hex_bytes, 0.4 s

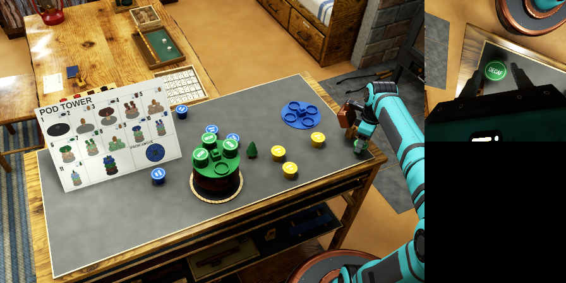R 507 1033 899, 0 100 -1, -55 -1 -83, 65. Camera 1097, -2 75 66, 100 2 0

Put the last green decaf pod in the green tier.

802805858800800800679
